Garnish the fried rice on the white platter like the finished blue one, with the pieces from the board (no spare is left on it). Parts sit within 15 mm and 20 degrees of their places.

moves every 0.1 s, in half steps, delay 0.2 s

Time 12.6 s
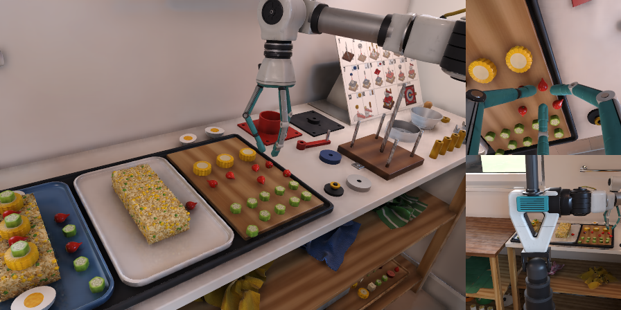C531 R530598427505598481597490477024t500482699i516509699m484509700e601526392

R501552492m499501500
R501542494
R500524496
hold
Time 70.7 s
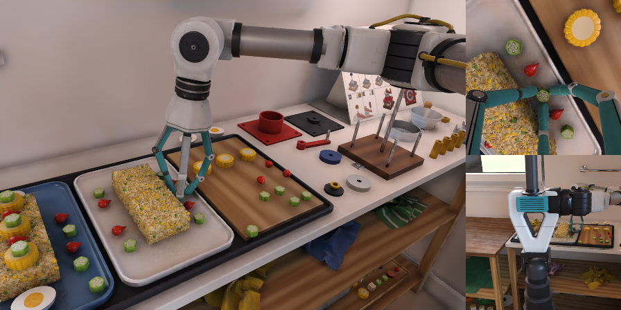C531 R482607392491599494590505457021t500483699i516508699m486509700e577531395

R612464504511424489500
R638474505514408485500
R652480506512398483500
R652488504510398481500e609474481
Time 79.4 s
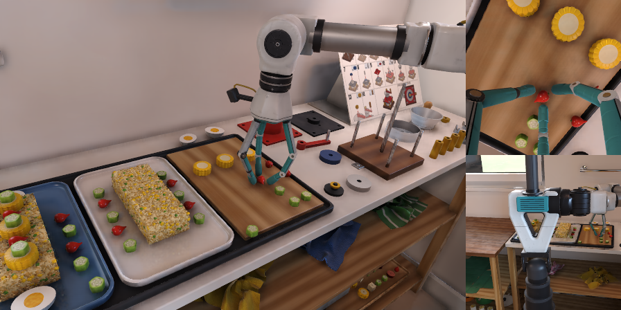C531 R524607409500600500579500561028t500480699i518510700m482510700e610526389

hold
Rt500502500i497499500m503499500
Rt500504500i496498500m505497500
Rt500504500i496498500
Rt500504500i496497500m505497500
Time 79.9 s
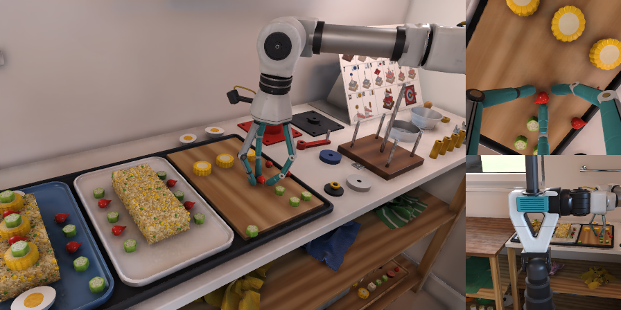C531 R524607409500600500579500561025t500481699i517510700m484510700e610527389

Rt500504500i496497500m505497500
Rt500504500i496497500
Rt500499500i499500500m501500500
Rt500501500i498499499m502499499
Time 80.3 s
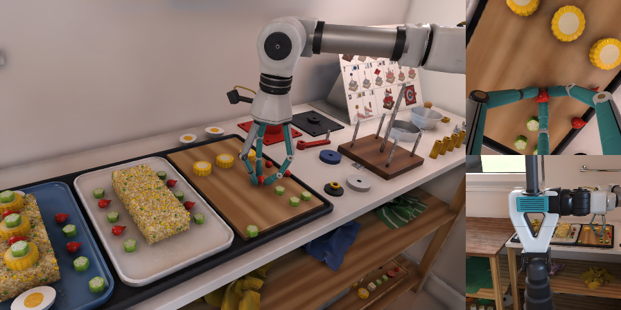C531 R524607409500600500579500561015t500485700i512507700m488507700e610527389

R498496498t500501499
R498476498
R497454494500494500500
R478444482500472500500e489482505
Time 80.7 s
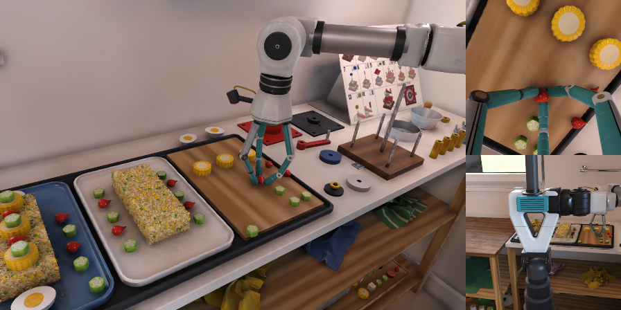C531 R524607409500600500579500561015t500485699i512507700m489507700e610527389

R453448467500444500500e467482513
R427458448500416500500t500501500
R410466438500398500500
R403470431500388500500
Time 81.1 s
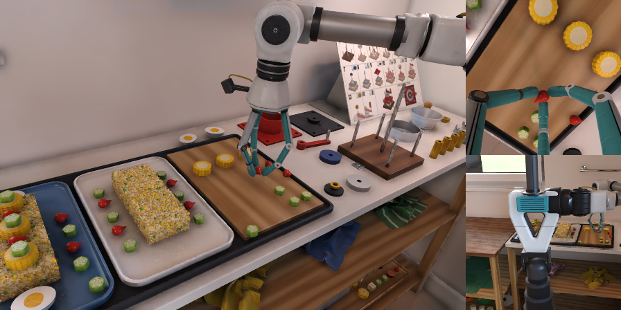C531 R520600407500600500568500574015t500485699i512507700m489507700e608524390

R399474429500384500500
R397478427500382500500
R395484427500382500500
R395488427500382502500e399496507
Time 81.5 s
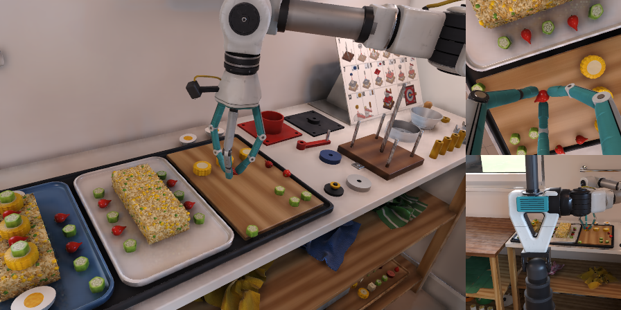C531 R505595396500600500514500599015t500485699i512507700m489507700e595523394

R395492427500382502500
R397496427500382502500
R399502427500384502500
R410506436500398500500
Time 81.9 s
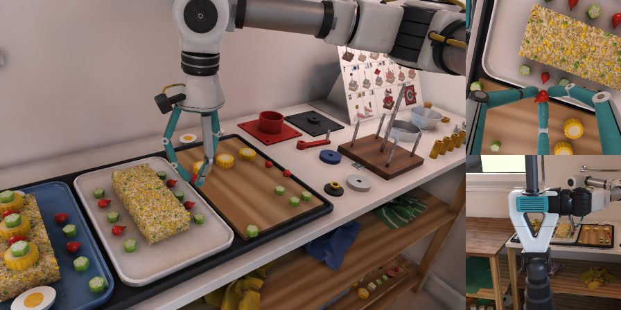C531 R486594384500600500445500583015t500485699i512507700m489507700e573523395

R427510448500418500500
R455516465500446500500
R478522480i498500499
R493520491
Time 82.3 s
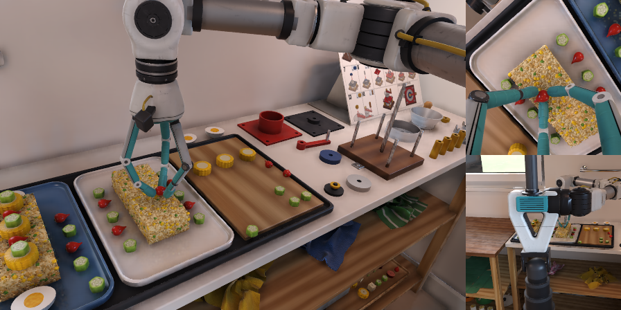C531 R474595376501600500413501550015t500485699i512507700m489507700e562524394

hold
hold
hold
hold
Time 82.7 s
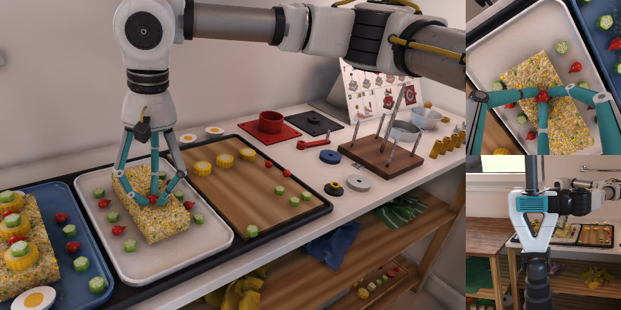C531 R472598375500600499409501543015t500485699i512507699m489507700e559525393

Ri499499500
hold
R500500498
hold
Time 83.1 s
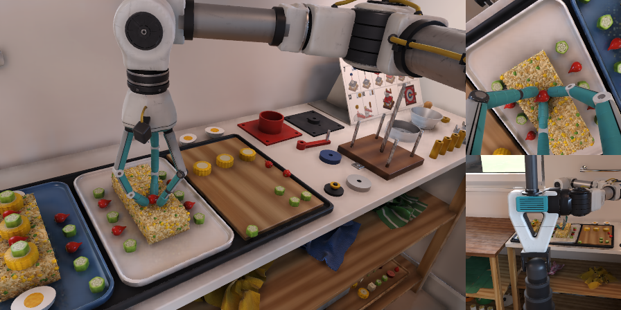C531 R472598375500600500410500543015t500485699i512507699m489507700e559525393

Ri498499499
hold
hold
Rt500501500i499500500m501500500
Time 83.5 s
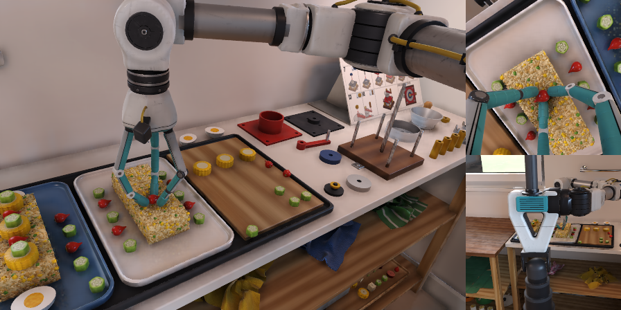C531 R472598375500600500410500543015t500485699i512507699m489506699e559525393

Rt500501500i500500501m500500501
Rt500499500i501501500m499501500
Rt500498500i502501500m498501500
R500500498t500497500i503502500m497502500
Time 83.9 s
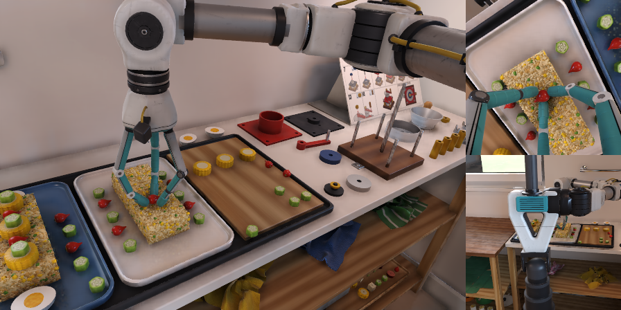C531 R472598375500600500410500543015t500485700i512507700m489507700e559525393

Rt500496500i503502500m496502500
Rt500494500i506503500m493504500
Rt500495500i506503500m493504500
Rt500496500i505503501m494503501
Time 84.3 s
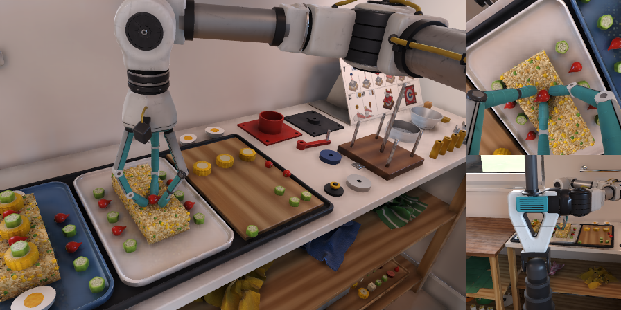C531 R472598375500600499410500543023t500481699i515509699m486509699e559525393

Rt500497500m496502501
R500486498t500501500i499500500m501499500
R500464498t500505499i495497499m505497499
R517452508500512500500
R546454525500532500500t500504499i495498499
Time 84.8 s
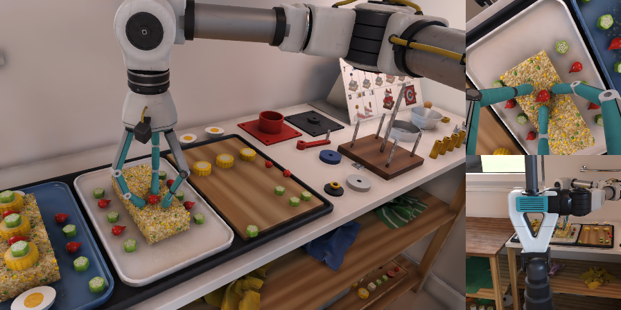C531 R472598375500600499410500543032t500476699i519511700m481511699e559525393

R581470549500556500500t500499501i503502501m497502501
R609482568500574500500t500498501
R627490578500586500500
R634496582500592500500e643494497
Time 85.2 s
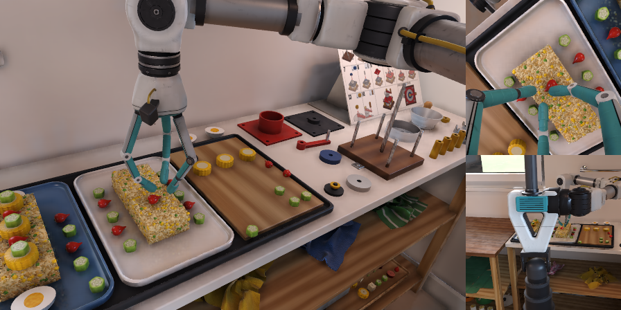C531 R478592378500600500416500554022t500482699i514508699m486508698e565523394

R636502583500594498500
R634506582500594498500
R634510582500594498500
R634514582500594498500
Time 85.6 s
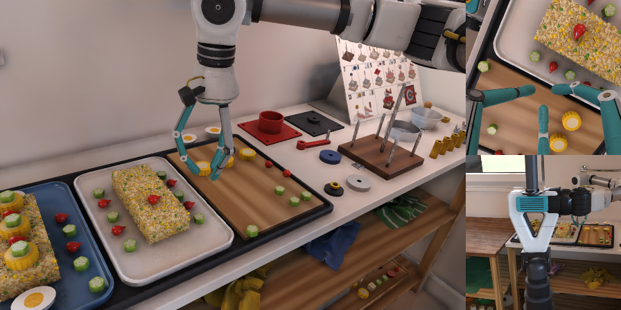C531 R498591391499600500451500587028t500480699i518510700m482510699e587522395

R634518582500594500500
R634524582500594500500
R623528575500588500500
R606526563502574498500
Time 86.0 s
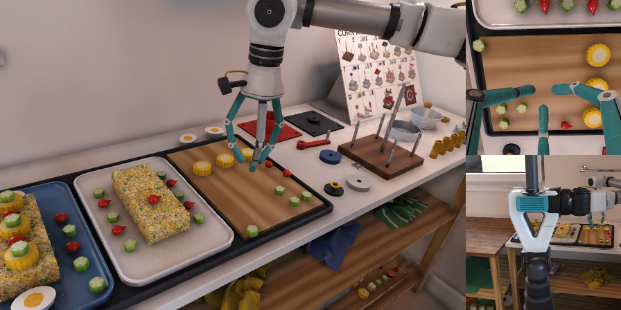C531 R522594406499600499507501600028t500480699i518510700m482510699e612522389

R576520544502554498500
R544510525502532498500
hold
hold
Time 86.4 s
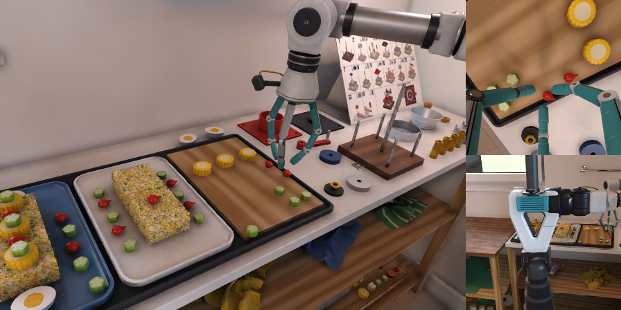C531 R537598416499600500542501591028t500480699i518510700m482510699e621523385

hold
hold
hold
hold
R498496496
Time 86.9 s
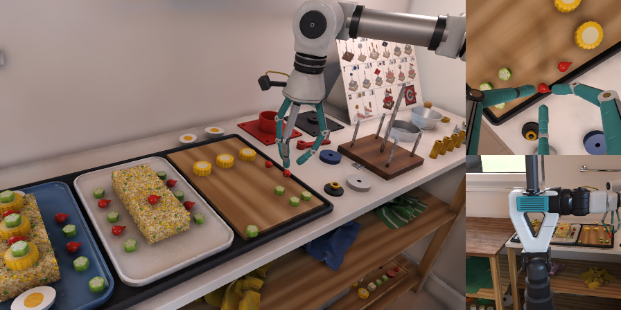C531 R540599417500600500548500588028t500480699i518510700m482510699e622523384

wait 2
R498520498500496500500
R498542498500492500500
R498552496
R500542496
R500524496
